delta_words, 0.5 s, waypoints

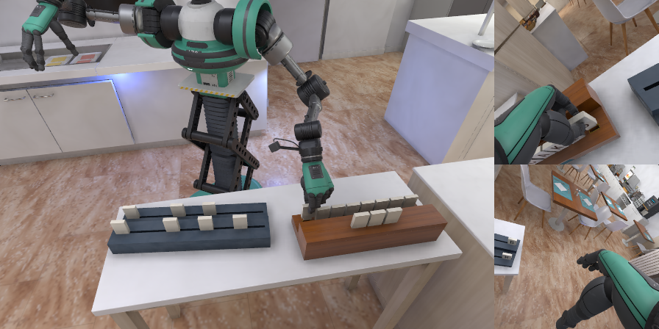R -551 264 810, 0 100 0, -40 0 -92, 96, tips 15 -12 123, 21 106 124, 4 106 125, -13 107 122, -28 104 102. L 155 633 552, 0 100 -5, -16 5 99, 0, tips 15 -37 124, 16 -59 125, 7 -45 63, -10 -42 56, -22 -42 51. Base. Camera 731, -3 64 77, 100 4 0

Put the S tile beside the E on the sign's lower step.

R right 0 L left 1 down 8 away 3 tipnear 1 ccw 1 open 1t501491497i502509497m500500500r500500500l500500500 B500500500
